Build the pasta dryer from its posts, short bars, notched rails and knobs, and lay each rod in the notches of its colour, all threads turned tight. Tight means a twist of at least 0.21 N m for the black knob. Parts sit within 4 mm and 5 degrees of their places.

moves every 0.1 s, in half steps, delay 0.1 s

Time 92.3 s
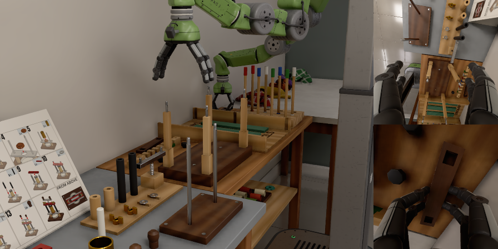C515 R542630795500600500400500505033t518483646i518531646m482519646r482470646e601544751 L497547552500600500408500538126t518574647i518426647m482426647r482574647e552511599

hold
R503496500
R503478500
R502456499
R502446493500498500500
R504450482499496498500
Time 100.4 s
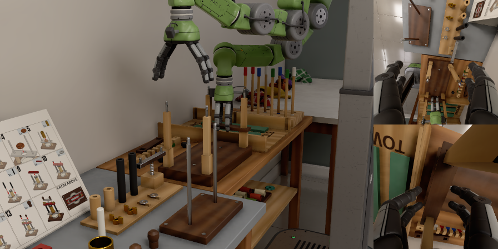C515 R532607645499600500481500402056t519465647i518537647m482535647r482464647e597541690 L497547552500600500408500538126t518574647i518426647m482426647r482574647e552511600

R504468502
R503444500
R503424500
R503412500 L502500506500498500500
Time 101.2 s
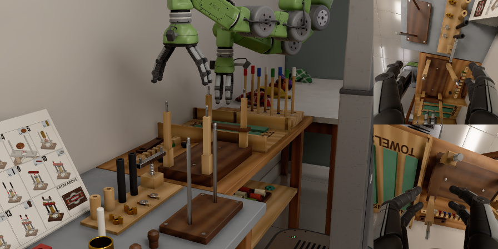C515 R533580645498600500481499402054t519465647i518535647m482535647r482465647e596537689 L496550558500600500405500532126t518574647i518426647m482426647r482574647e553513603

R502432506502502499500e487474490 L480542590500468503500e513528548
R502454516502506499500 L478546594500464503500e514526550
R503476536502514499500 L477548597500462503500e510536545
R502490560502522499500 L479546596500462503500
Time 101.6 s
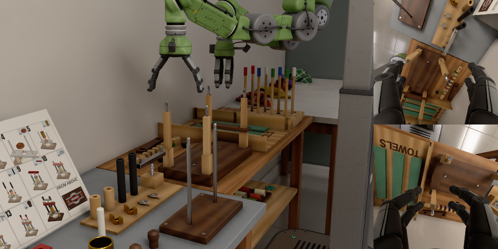C515 R532567647499600500478500402054t519465647i518535647m482535647r482465647e593533688 L491560577498600499400498509126t518573647i518427647m482427647r482573647e556519613

R503496582502530499500 L481546595502462503500
R502494593502536499500 L481544592502460503500i500501500m500501500r500499500
R503494597502538499500 L481542589501460502500t500499500
R503496597503538498500 L481544586501462502500t500498501i500502501m500502501r500498501
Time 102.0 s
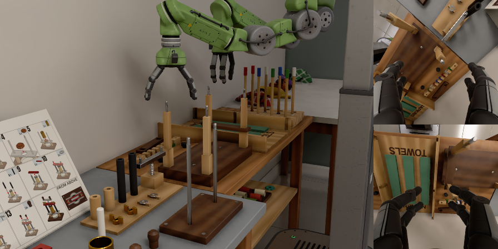C515 R532566665500600501457500410054t519465647i518535647m482535647r482465647e596532696 L486570597497600498402497481126t518573647i518428647m482428647r482572647e558529621

R502498596504540499500 L481546586502462503500t500499500i500501500m500501500r500499500
R501498591504540499500 L480546585504460502500i500500499m500500499r500500499
R501500588503538500500 L479548583504460502500i500500499m500500499r500500499
R500500587503538500500 L480550585503462500500
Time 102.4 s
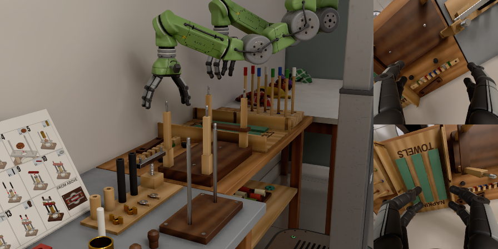C515 R532566685501600502433502426054t519465647i518535647m482535647r482465647e600531706 L481580615497600498412496454126t518572647i518429647m482429647r482571647e557537627

R500500587503540500500 L480552585503462500500
R500502587503540500500 L479552586503462500500t500499500
R500506584503538500500 L477554587501460502500
R501506581503538500500 L476554588503460500500i500501501m500501501r500499501
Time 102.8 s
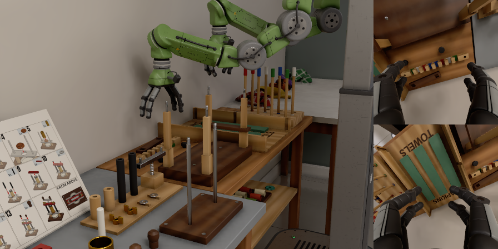C515 R532567701501600503416503446054t519465647i518535647m482535647r482465647e603531713 L477590631498600499425497434126t518571647i518429646m482429646r482571646e554542633

R501508581503540500500 L474556590504462502500
R499510580503540500500 L473556588504464502500i500501500m500501500r500499500
R501510578503538500500 L476554583503468500500
R504512579503538500500 L478548576503472500500
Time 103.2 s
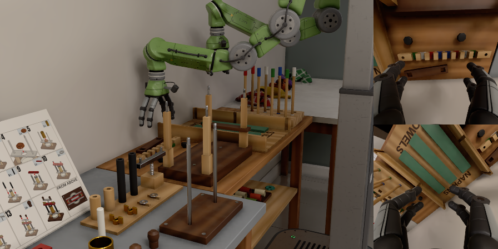C515 R531569720502600504403503475054t519465647i518535647m482535647r482465647e603532718 L471604652498600499449499414125t518570647i518430647m482430647r482570647e549544640

R505514577501540502500 L483538562503478500500
R510514577502540503500 L489530544503484500500
R513514574504538502500 L495528522
R517516573503538500500 L501526507501496502500
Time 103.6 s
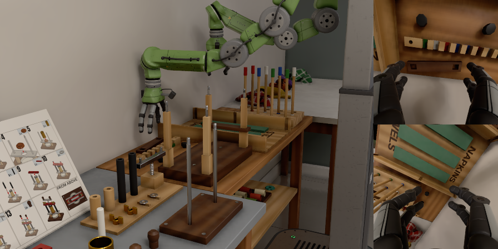C515 R532572737503600504400502504054t519465647i518535647m482535647r482465647e603536724 L467612664500600500462500408125t518570647i518430646m482430646r482570646e543542645

R522516572501540502500 L503514500
R526514571502540503500 L502504499
R529514572502538503500
R532514569501538502500
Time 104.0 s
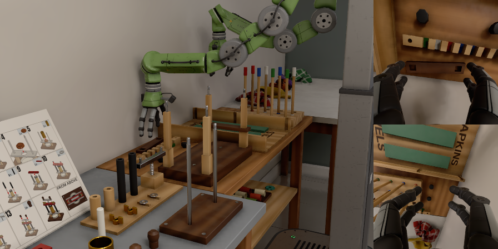C515 R536576752503600505405501533054t519465647i518535647m482535647r482465647e604540729 L467616664499600501463500407125t518570647i518430646m482430646r482570646e542542646

R536512568503540500500
R541510567503540500500
R544512565501538502500
R545512564502538503500 L504498499
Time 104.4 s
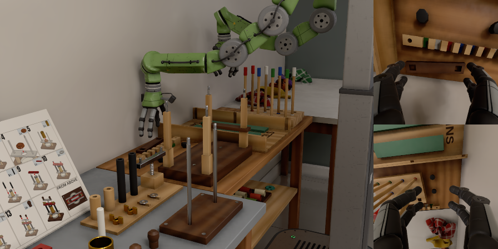C515 R544578766503600504419500558054t519465647i518535647m482535647r482465647e608543734 L467616664499600501463500407125t518570647i518430646m482430646r482570646e542542646

R547510562502540503500
R550510563501540502500
R553510560501538502500
R556510558501538502500
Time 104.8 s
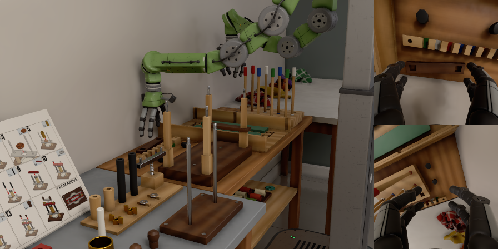C515 R554581780503600504439498579054t519465647i518535647m482535647r482465647e612546738 L467616664499600501463500407125t518570647i518430646m482430646r482570646e542542646

R559510555501540502500
R562512553501540502500
R567512549501538502500
R570514547500538500500
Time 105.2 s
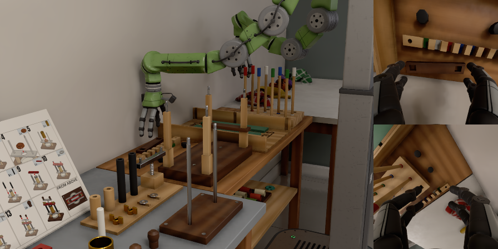C515 R566584791502600504464497593054t519465647i518535647m482535647r482465647e617549740 L467616664499600501463500407125t518570647i518430646m482430646r482570646e542542646

R574514541500540500500
R577516536501540502500
R582516529501538502500
R585518524498538501500
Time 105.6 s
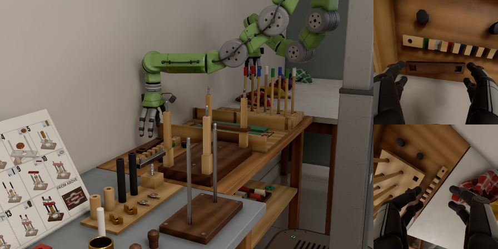C515 R582587800502600503492497600054t519465647i518535647m482535647r482465647e624552741 L467616664499600501463500407125t518570647i518430646m482430646r482570646e542542646

R589520519498540501500
R591520515500540500500
R596520511500540500500
R596520508498538501500
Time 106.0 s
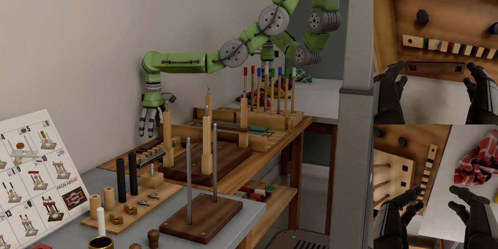C515 R601592804501600502521498598054t519465647i518535647m482535647r482465647e631556739 L467616664499600501463500407125t518570647i518430646m482430646r482570646e542542646

R593520505498534501500
R587520503500530500500
R570516501500524500500
R548510500500518500500
